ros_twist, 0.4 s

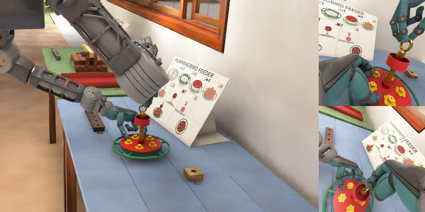R 435 -68 191, -10 -8 -99, 82 56 -13, 0, tips 9 43 121, 26 50 124, 8 62 126, -10 43 56. L 433 -17 56, 2 -78 -63, -99 5 -10, 53, tips 15 -12 124, 24 -80 125, 6 -80 125, -10 -40 66. Base. Camera -281 -1199 640, 54 78 -32, 83 -55 6

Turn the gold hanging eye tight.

right_twist: {linear: {x: 0.000, y: 0.000, z: 0.011}, angular: {x: -0.01, y: 0.00, z: 0.65}}
right_gripper: {position: 0.051}
right_thumb: {thumb_x: 0.009, thumb_y: -0.064, thumb_z: 0.004}
right_index: {index_x: 0.000, index_y: 0.075, index_z: 0.002}
right_middle: {middle_x: -0.003, middle_y: 0.034, middle_z: -0.002}
right_ring: {ring_x: 0.000, ring_y: -0.003, ring_z: 0.011}
left_twist: {linear: {x: 0.014, y: -0.004, z: 0.042}, angular: {x: -0.03, y: -0.03, z: 0.00}}
left_gripper: {position: 0.048}
left_thumb: {thumb_x: 0.000, thumb_y: 0.000, thumb_z: 0.000}
left_index: {index_x: 0.000, index_y: 0.000, index_z: 0.000}
left_middle: {middle_x: 0.002, middle_y: -0.001, middle_z: 0.000}
left_ring: {ring_x: 0.000, ring_y: 0.000, ring_z: 0.000}
cmd_vel: {linear: {x: 0.000, y: 0.000}, angular: {z: 0.000}}
